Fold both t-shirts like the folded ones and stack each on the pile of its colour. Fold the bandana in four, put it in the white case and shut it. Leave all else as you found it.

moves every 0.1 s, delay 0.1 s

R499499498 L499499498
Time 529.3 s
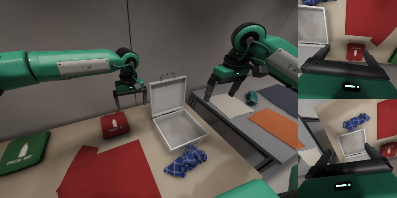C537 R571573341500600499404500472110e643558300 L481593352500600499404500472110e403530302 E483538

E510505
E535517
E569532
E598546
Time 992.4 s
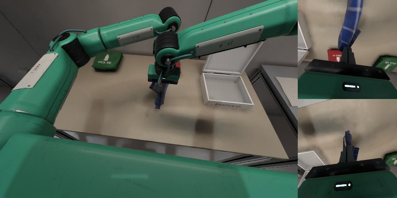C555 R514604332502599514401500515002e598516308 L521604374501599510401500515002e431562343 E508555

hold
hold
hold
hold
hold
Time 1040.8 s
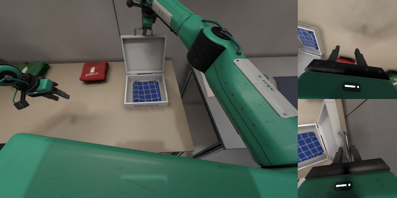C555 R494588432481588544497455589030e544550324 L397617331520596521402521499051e340542241 E508555

R501501499
R501500499500500500497
hold
R501499497501500500497
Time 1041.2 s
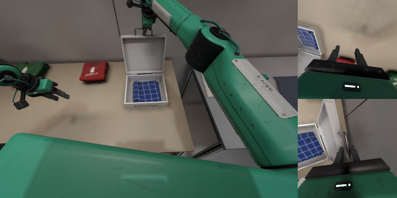C555 R493588432481588543497455589024e543549323 L397617331520596521402521499051e339542241 E508555

hold
R503499497500500500497
hold
R500498497500500500497
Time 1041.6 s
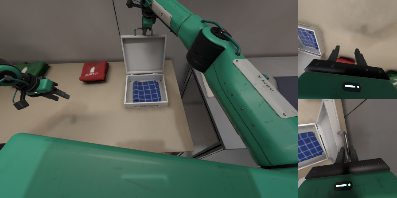C555 R494588432481588544497455589018e543550323 L397617330520596521402521499051e339542241 E508555

hold
R502499497501500501497
hold
R503500497500500500497
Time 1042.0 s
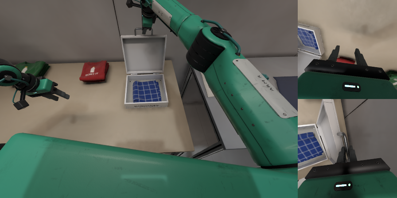C555 R494588432481588544497454589013e544550323 L397617330520596521402521499051e340542241 E508555

hold
R501499496500500500497
hold
hold
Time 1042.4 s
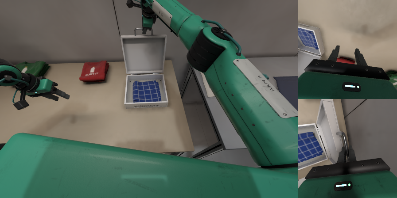C555 R494588432481588544497455589010e544550323 L397617330520596521402521499051e340542241 E508555

hold
R501497492
R501496486
R502494479501500500500
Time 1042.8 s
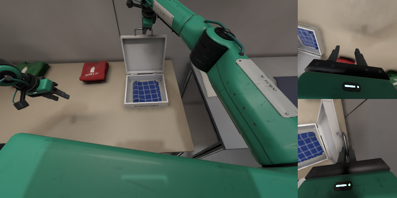C555 R494588430481588544497455589010e547550324 L397617330520596521402521499051e340542241 E508555

R502493474
R502494472501500501500
R501494471501500501500
R501494471
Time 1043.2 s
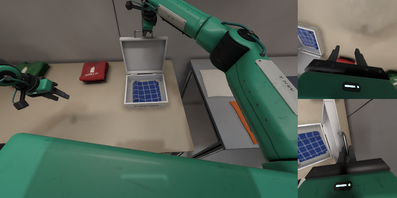C555 R494586420481587546498453588010e563552325 L397617330520596521402521499051e339541241 E508555

R501495472501500500500
R501496472501500501500
R501497471501500501500
R501498471501500501500
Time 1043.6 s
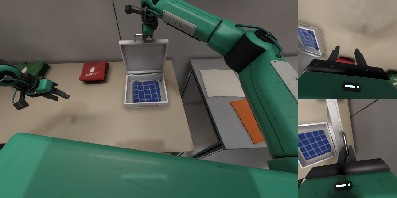C555 R495586409482586547497452587010e575552324 L397617330520596521402521499051e339541240 E508555

R501498472
R500499472501500501500e513507498
R500500473e514507497
R500500472501500501500
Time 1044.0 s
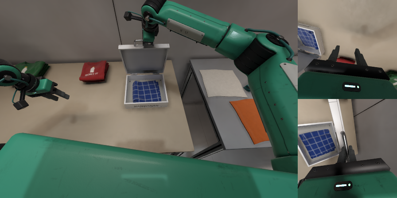C555 R495588398482585549497450587010e583554322 L397617330520596521402521499051e339541240 E508555

R500501472501500501500
R500502472501500501500
R500503473501500501500
R500504473501500501500
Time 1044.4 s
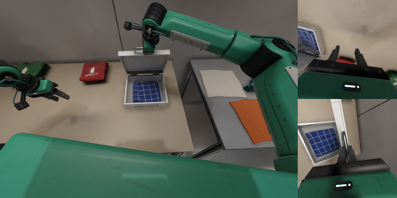C555 R495592387482585550497449586010e589557321 L397618330520596521402521499051e339541240 E508555

R500505473501500501500
R499506473501500501500
R499507474501500501500
R499508474501500501500
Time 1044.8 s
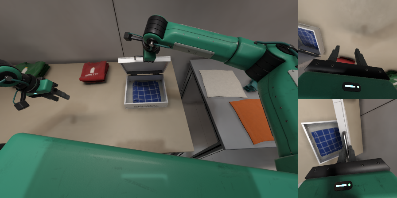C555 R496597377482584551497447585010e593559319 L397618330520596521402521499051e339541240 E508555

R499509476
R499508478501500501500
R499507480
R499505484501500501500
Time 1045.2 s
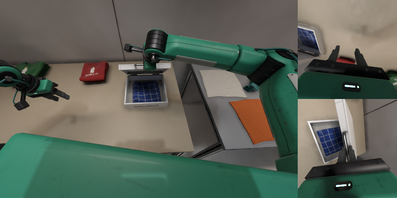C555 R496602368481583552497446584010e596562318 L397618330520596521402521499051e339541240 E508555

R499502489
R498499493
hold
R498495497
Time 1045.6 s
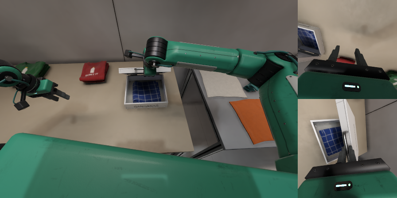C555 R496605365482583553497446584010e597564318 L397618330520596521402521499051e339541240 E508555

hold
R498495496
R498498493501500501500
R499502489
R499507484501500501500
R499512481
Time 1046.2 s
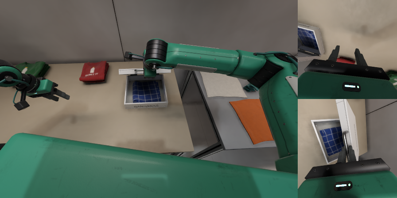C555 R496606364481583553497445584010e598565317 L397618330520596521402521499051e339541240 E508555

R499514480501500501500
R499515480502500501500
R498516481
R498517481501500501500
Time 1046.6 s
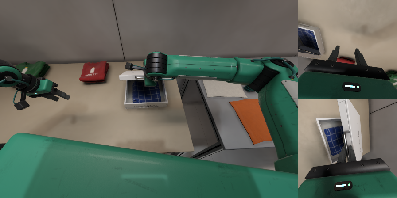C555 R496613357481582555497444583010e599569317 L397618330520596521402521499051e339541240 E508555

R498518482
R498519483501500501500
R498518485
R498520485501500501500
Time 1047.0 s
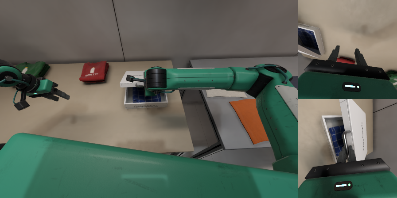C555 R496622351482581556497443582010e599575316 L397618330520596521402521499051e339542241 E508555

R498520486
R498521487501500501500
R498521488
R498523489501500502500
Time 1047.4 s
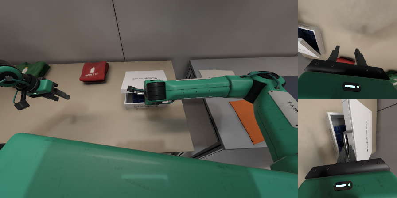C555 R497631346482580557497441581010e599582314 L397618330520596521402521499051e339542241 E508555

R498522490e498516496
R498522491501500501500e497514497
R498520493e497513497
R498518494e498513496
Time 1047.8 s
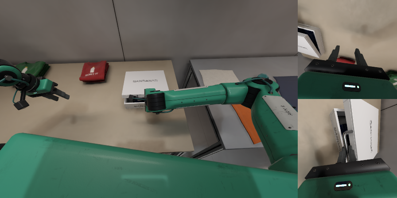C555 R497641343481579559497440580010e599587313 L397617331520596521402521499051e339542241 E508555

R498514496501501502500e498510497
R498509497e499508497
R498504498500500501500e497504499
hold
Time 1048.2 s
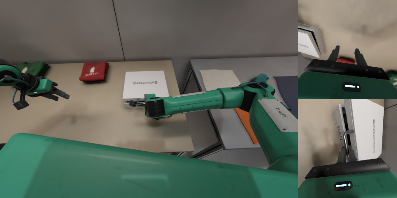C555 R497647342481578560497439579010e599591311 L397617331520596521402521499051e339542241 E508555

hold
hold
R498503498
R498507498
R498509498
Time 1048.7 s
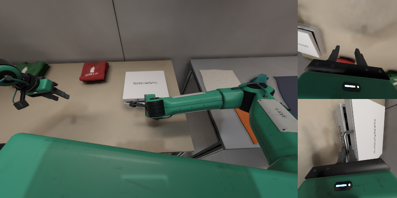C555 R497648341481578559497439579010e599591311 L397617331520596521402521499051e339542241 E508555

R498509498501501501500
R498509498
R498508498
R498505499
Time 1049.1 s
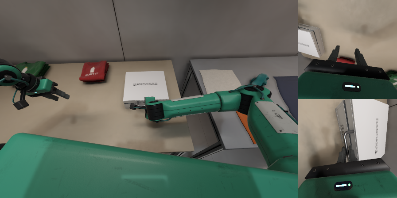C555 R497653341482578560497438579010e598594310 L397617331520596521402521499051e339542241 E508555

R498504499
hold
R498504499
hold
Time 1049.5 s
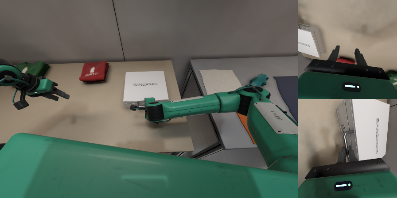C555 R497654341481577561497438578010e598595310 L397617331520596521402521499051e339542241 E508555

hold
R498503499499500501515
R498501499
hold
hold
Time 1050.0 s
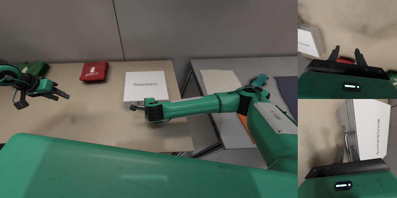C555 R496654341481578560497439579025e598595310 L397617331520596521402521499051e339542241 E508555

hold
hold
hold
hold
hold
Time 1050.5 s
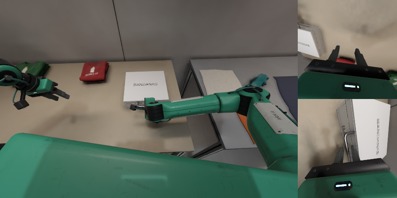C555 R496654341481578560497439579025e599595310 L397617331520596521402521499051e339542241 E508555

hold
R500499500
hold
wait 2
R503493494
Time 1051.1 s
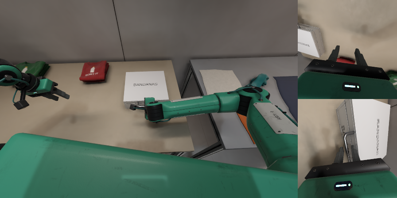C555 R496654341481578560497439579025e598595310 L397617331520596521402521499051e339542241 E508555

R505486488500500500503
R506478483
R505472478501500500504
R504469476
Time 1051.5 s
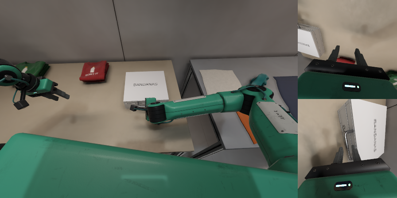C555 R498648336481578560497439579032e600594310 L397617331520596521402521499051e339542241 E508555

R502469475500500500508
R501468477e497487507
R502467479500500500509e496485507
R507466484e501484505
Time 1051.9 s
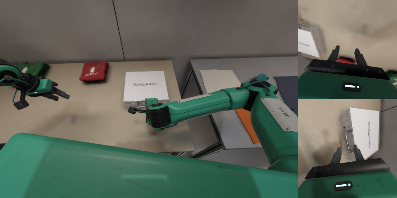C555 R498634326480577560497438579049e600589312 L397617331520596521402521499051e339542241 E508555

R513466488500501500508e508482503
R517471492
R518476495500500500503
R516483497
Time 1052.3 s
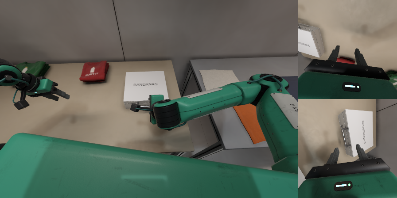C555 R503621322481577560498438579060e603582313 L397617331520596521402521499051e339542241 E508555

R512488498
R506494498
R502497499
hold
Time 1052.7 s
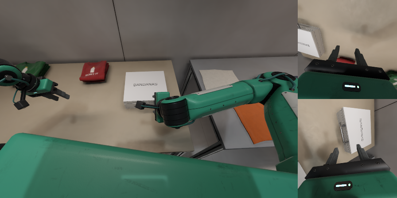C555 R507617321481578560498438579060e608579311 L397617331520596521402521499051e339542241 E508555

hold
hold
hold
hold
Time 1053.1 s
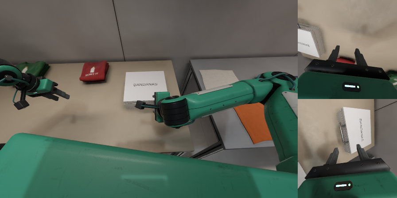C555 R507617321481578560498438579060e608579311 L397617331520596521402521499051e339542241 E508555

hold
hold
hold
hold
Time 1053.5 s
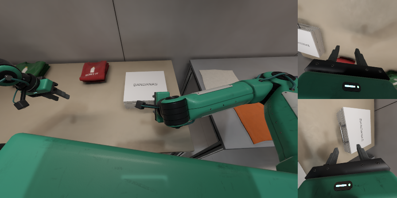C555 R507617321481578560498438579060e608579312 L397617331520596521402521499051e339542241 E508555

done
